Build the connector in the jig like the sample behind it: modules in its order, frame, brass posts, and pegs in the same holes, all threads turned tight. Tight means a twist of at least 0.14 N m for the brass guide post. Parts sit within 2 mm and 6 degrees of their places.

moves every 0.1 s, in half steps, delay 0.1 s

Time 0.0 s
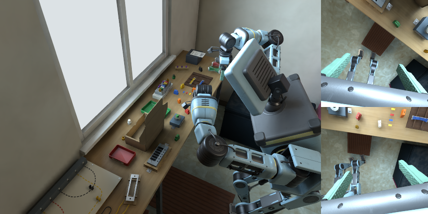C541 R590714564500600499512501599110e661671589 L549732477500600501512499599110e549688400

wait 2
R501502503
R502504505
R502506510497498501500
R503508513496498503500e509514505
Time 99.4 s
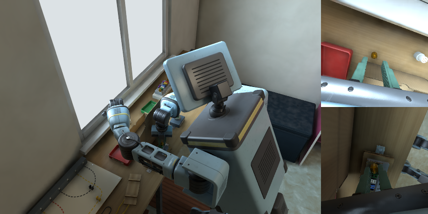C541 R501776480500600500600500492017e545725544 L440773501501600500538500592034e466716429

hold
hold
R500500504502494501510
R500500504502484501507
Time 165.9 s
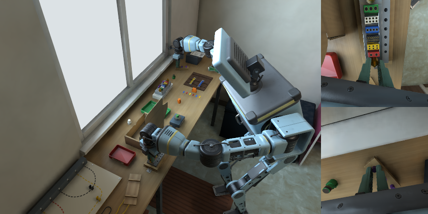C541 R531782691499600500545500589010e585711636 L485775454500600500572500430017e554716419

L498500499502584501500e499494497
L497500501502564501500
hold
hold
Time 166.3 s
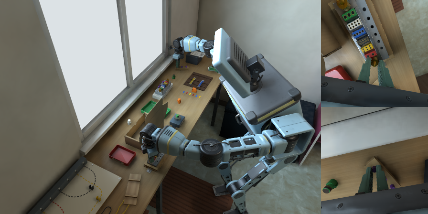C541 R531782691499600500545500589010e584711636 L485775454500600500538500408018e554715419

hold
L499500502500534500500
L499500502500562500500
L499500502500548500500
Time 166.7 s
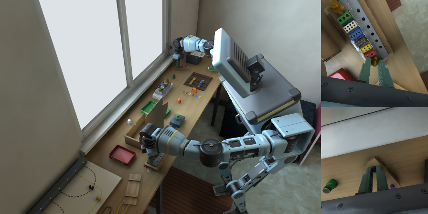C541 R531782691500600500545500589010e584711636 L485775454500600500523500403018e554715419

hold
hold
hold
L501500503502518501500
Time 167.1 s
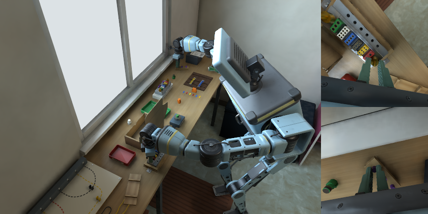C541 R531782691500600500545500589010e584711636 L485775454500600500509500400018e554716419

L501500503502532501500
L499500502500524500500
L499500502500510500500
hold
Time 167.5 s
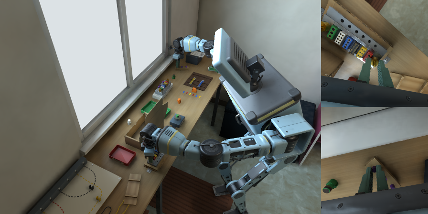C541 R531782691499600500545500589010e584711636 L485775454500600500493500400017e554716419

hold
L499500502500500500510
L499500502500500500509
hold
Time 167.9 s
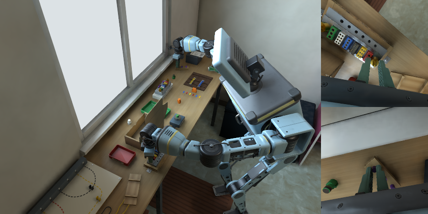C541 R531782691499600500545500589010e584711636 L485775454500600500492500400026e554716419

hold
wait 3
R500474500 L501478498500498500500
R500446496 L503460490500496500500
R501428476 L514466460500492500500e512476450
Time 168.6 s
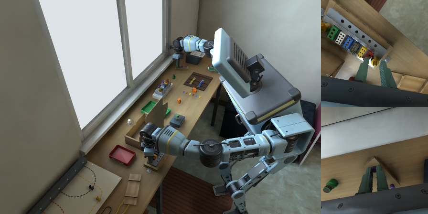C541 R531780691500600500545500589010e585710637 L485774454500600500493500400026e554715419

R499424454 L527486431500486500500
R499442428e564492511 L531498413500482500500
R498470407500502500500 L532500411500482500500
R497490397 L532500411500482500500
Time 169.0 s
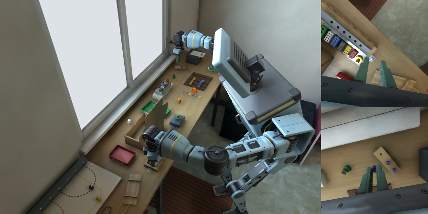C541 R531765681499600501545499589010e596707639 L490769441499600500502500400026e557712404

R497496393498500499500 L533500409501482498500
R499500389 L534502407501482498500e543494430
R499500389e520502501 L534500407500482500500
R499500389e513504500 L531498413500484500500
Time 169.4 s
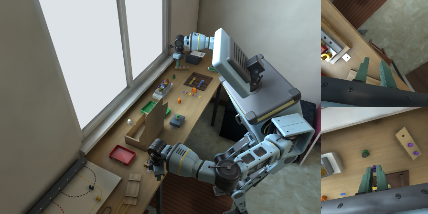C541 R531764659499600502546499589010e606706639 L497769422500600500516500401026e566712387

R496502390e504502500 L528500420500486500500
R496500390e496500500 L524500436500488500500
R496500390e487500500 L518500453498490499500
R498500391e478502500 L508500475
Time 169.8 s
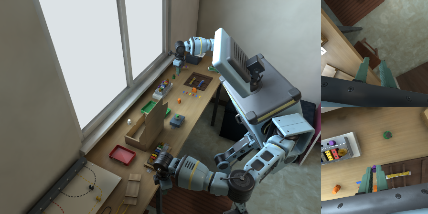C541 R530763635499600501546499589010e608706639 L503769404499600500527500404026e575711376

R496500390e473502500 L502500492500498500500
R496500390e462504499
R498500391e454506497
R498496391e446506495
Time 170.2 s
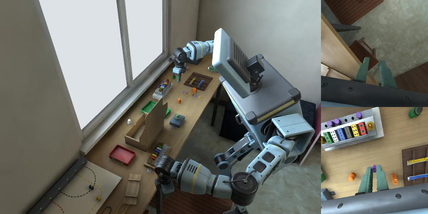C541 R530763611500600501546499589010e602707639 L504770401499600500529500404026e577712374

R498500391
R496498390
R498498391
R498498391499500502500
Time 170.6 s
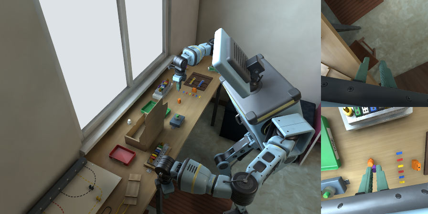C541 R529763587500600501546499589010e588708637 L504769401499600500529500404026e577711374

R498498391
R496498390
R498498391e403504448
R498498391
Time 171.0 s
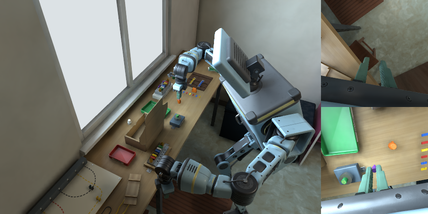C541 R529762563499600501546499589010e568711630 L504769401499600500529500404026e577711374

R496496390 L500500500
R491498390
R486498392
R482498394e426500408
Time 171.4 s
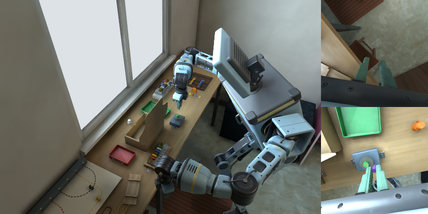C541 R528761540499600501546499589010e547712614 L504769401499600500529500404026e577711374

R478498394e435496404
R472498393e443498401
R466498395e452500397
R463498398e462500404
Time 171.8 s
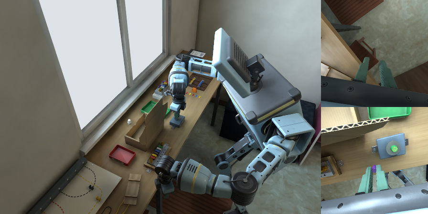C541 R523761516500600501546499589010e532712593 L504769401499600500529500404026e577711374

R459496400e470498401
R456498401e478498403
R454498402e484496400
R455506403e491498403
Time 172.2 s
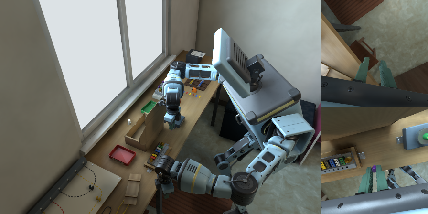C541 R514760494500600501546499589010e525711570 L504769401499600500529500404026e577711374

R455514403
R455522407
R460534416
R472546445
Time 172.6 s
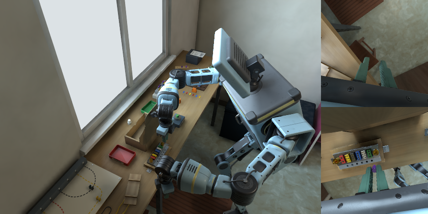C541 R505763473500600501546499589010e524712548 L504769401499600500529500404026e577711374

R488552476
R496536495
R497514501
hold
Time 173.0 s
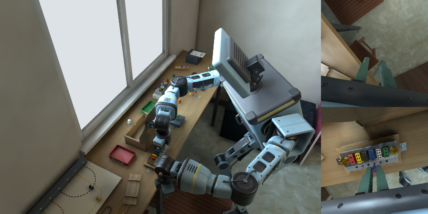C541 R501772465499600501546500589010e525717539 L504769401499600500529500404026e577711374

hold
R502510501
R503518499
R503516499
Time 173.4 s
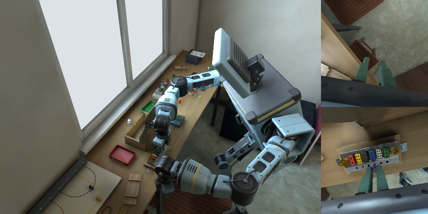C541 R501773465499600501546500589010e525717539 L504769401499600500529500404026e577711374

R500510500
R500508500
R500508500
R500512500
